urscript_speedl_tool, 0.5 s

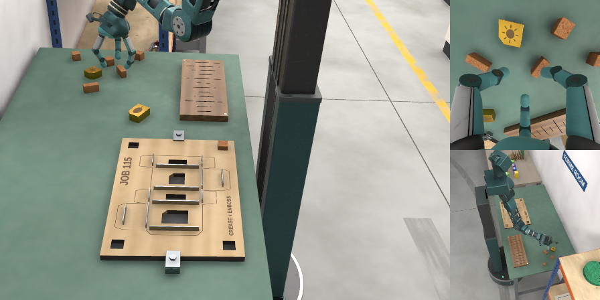R -294 785 1521, 0 100 -1, 85 0 53, 63, tips 0 -40 152, 35 20 153, -34 20 153. Base. Camera 853, 4 59 81, 100 -6 0

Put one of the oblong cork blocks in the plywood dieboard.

speedl(in_tool([0.040, 0.012, 0.014, -0.01, -0.01, 0.07]), a=5)
rq_move(146)
set_thumb([0.000, 0.000, 0.000])
set_index([0.000, 0.000, 0.000])
set_middle([0.000, 0.000, 0.000])
set_base([0.000, 0.000, 0.000])
